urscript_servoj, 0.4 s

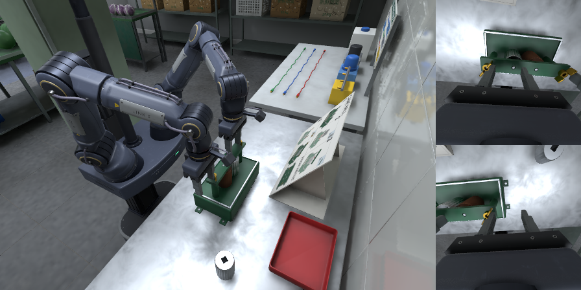R joints -23 27 -13 84 -14 73 16, 491 -165 189, -1 1 -100, -1 -100 -1, 56. L joints -15 41 24 75 -32 81 44, 494 19 189, 0 0 -100, -1 -100 0, 56. Torso joints 450. Base. Camera 757 -508 710, -40 64 -66, 87 48 -6
servoj([-0.3975, 0.4795, -0.2233, 1.4746, -0.2449, 1.2807, 0.2828]) # right
rq_move(125) # right
servoj([-0.2652, 0.7128, 0.4176, 1.3120, -0.5625, 1.4162, 0.7694]) # left
rq_move(126) # left
set_torso([0.450])
set_base([0.000, 0.000, 0.0000])

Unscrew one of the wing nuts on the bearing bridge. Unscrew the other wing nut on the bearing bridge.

servoj([-0.4412, 0.5421, -0.2107, 1.4131, -0.2382, 1.2926, 0.3432]) # right
servoj([-0.2034, 0.6830, 0.4072, 1.3197, -0.5610, 1.4086, 0.6954]) # left
set_base([0.000, 0.000, -0.0004])
